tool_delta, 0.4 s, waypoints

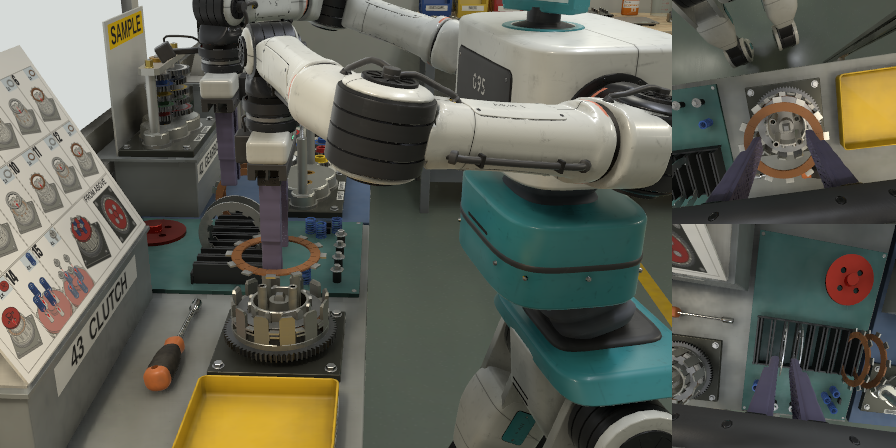R -165 388 1180, 1 100 4, 5 -4 100, 17. L -79 413 945, 0 100 3, -4 3 -100, 65. Base. Camera 549, 0 37 93, 100 0 0

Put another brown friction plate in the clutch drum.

R500500508500501500500 L504504541497500501503
